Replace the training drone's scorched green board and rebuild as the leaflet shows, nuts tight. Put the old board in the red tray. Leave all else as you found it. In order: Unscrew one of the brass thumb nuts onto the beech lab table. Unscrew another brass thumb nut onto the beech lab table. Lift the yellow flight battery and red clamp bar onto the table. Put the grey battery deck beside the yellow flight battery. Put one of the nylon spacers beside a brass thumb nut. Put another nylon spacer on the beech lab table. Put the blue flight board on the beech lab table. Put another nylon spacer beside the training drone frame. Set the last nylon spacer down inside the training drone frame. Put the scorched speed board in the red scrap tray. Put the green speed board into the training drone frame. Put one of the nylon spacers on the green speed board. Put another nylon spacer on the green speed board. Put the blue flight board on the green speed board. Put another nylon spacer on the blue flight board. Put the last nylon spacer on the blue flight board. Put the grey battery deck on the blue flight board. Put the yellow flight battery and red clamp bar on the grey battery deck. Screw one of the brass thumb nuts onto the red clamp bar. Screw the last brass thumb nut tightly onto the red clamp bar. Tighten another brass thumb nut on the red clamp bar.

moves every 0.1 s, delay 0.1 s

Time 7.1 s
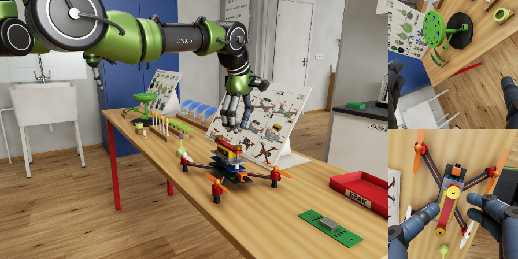C516 R530549424499600498432497427036t500473645i512526646m488526646e449488361 L403523552522570568478572434126t500575645i512426647m488426647e369490446

R500508498500501500500t500502500i500498500m500498500
R500516498501503500500t500504499
R499525497501504500500t500515495i500489497m500489497
R499530497501504500500t500504499i500498500m500498500
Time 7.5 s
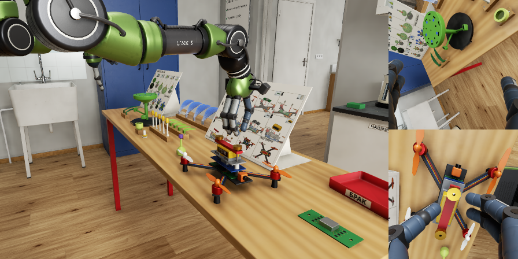C516 R530551424498600498431497428031t500476645i512524646m488524646e449488361 L404523552522570568478572434126t500575645i512426647m488426647e369490446

R499529497t500513495i500489497m500489497
R500524498t500494503i500503502m500503502
R500515499
Ri500505502m500505502
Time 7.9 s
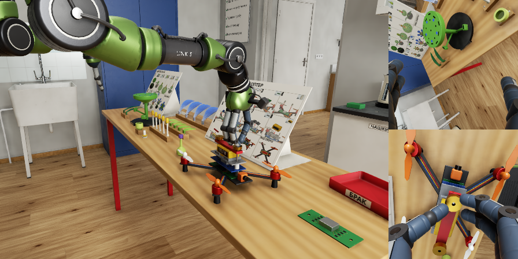C516 R530560424498600498429498430019t500483643i512518646m488518646e450488362 L404523552522570568478572434126t500575645i512426647m488426647e369490446

R499503499
hold
hold
hold
